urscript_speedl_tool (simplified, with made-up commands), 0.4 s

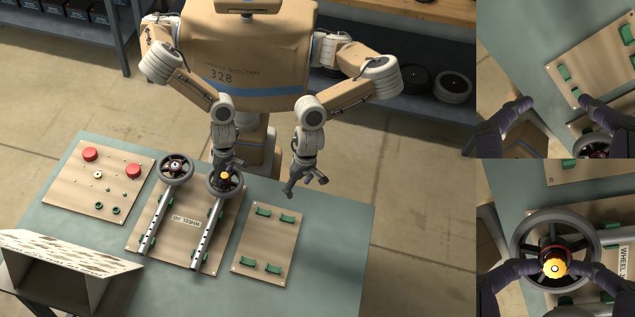R -30 1254 841, 0 100 1, -47 0 -88, 31, tips 0 -24 130, 0 23 131. L 192 1173 753, 0 100 0, -73 0 -68, 57, tips 0 37 146, 0 -36 147. Base. Camera 1344, 1 81 59, 100 -1 0

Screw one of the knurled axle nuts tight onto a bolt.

right: speedl(in_tool([0.001, 0.000, 0.000, 0.00, 0.00, -0.32]), a=5)
right: rq_move(192)
right: set_thumb([0.000, 0.000, 0.000])
right: set_index([0.000, 0.000, 0.000])
left: speedl(in_tool([0.000, 0.000, 0.000, 0.00, 0.00, 0.00]), a=5)
left: rq_move(139)
left: set_thumb([0.000, 0.000, 0.000])
left: set_index([0.000, 0.000, 0.000])
set_base([0.000, 0.000, 0.000])
